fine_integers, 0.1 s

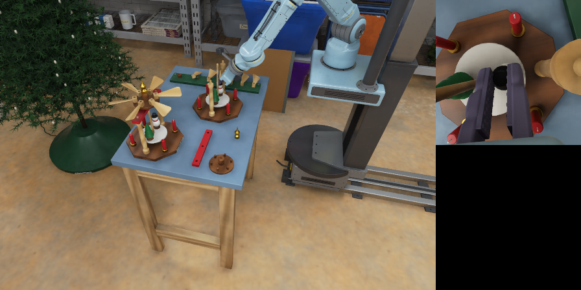R 553 364 876, 66 -6 -74, -9 -100 0, 13. Base. Camera 261 1422 1580, 20 -68 -71, -96 -27 -2
55265,36436,87605,29039,-1274,11106,1338,0,0,0

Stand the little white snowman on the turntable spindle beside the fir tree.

55270,36452,87608,29040,-1270,11108,2838,-16,2,0
